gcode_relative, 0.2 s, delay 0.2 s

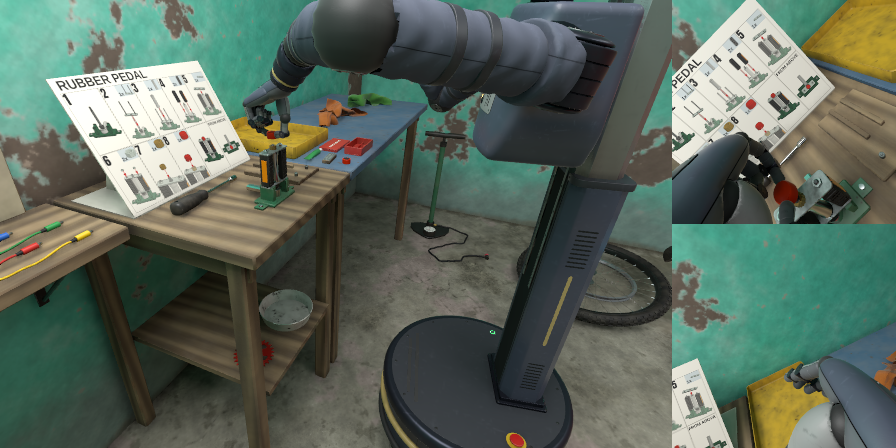R 511 -287 1089, 65 50 -57, 64 -76 7, 96, tips 15 -12 123, 21 106 124, 4 106 125, -13 107 122, -28 104 102. L 571 73 944, 0 1 -100, -93 37 0, 9, tips 17 -30 107, 18 -63 108, 6 -45 63, -10 -43 56, -22 -42 51. Base. Camera 271 870 1190, 16 -86 -48, -98 -20 3

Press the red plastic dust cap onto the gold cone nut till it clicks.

T2 G91 G1 X0.0 Y0.0 Z0.0 A0.0 B0.0 C0.0 S0.0
